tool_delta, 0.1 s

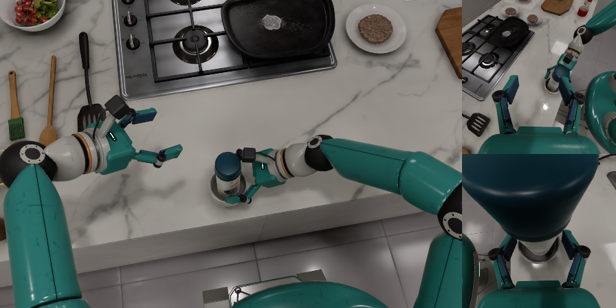R -7 880 268, -80 60 -6, -7 0 100, 82. L -122 655 287, 67 57 47, 57 0 -82, 74. Camera 954, 0 94 35, 100 0 0

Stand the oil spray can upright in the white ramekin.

R495500486500500500500 L500500500
